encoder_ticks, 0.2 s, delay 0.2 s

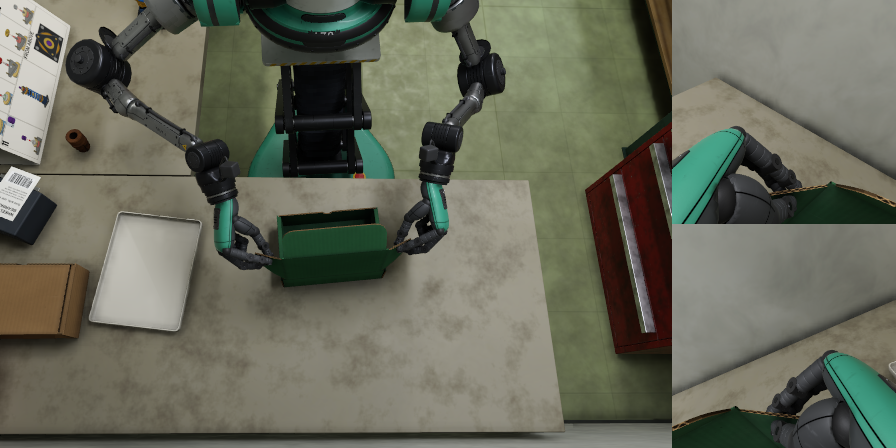R joints 43 60 -44 122 30 -50 116, 563 -143 184, 40 72 -57, 84 -54 -9, 0, tips 13 40 123, 24 51 126, 6 54 126, -10 42 57, -22 41 51. L joints 23 34 -19 125 21 -67 95, 555 126 186, 43 -70 -57, -81 -58 9, 0, tips 13 -41 123, 24 -52 126, 6 -55 126, -10 -41 56, -22 -41 51. Torso joints 236. Base. Camera 831 -54 1111, -33 5 -94, 7 100 3
2541,2735,1545,3438,2390,1477,3369,0,13,40,123,24,51,126,6,54,126,-10,42,57,-22,41,51,2309,2430,1836,3469,2283,1289,3124,0,13,-41,123,24,-52,126,6,-55,126,-10,-41,56,-22,-41,51,236,0,0,2048

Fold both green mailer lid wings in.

2525,2616,1541,3493,2218,1225,3556,1,19,53,118,21,42,123,5,43,121,-10,44,56,-22,42,50,2322,2316,1755,3501,2044,1123,3303,0,19,-54,118,21,-41,122,5,-45,121,-11,-43,55,-21,-41,51,235,0,0,2048
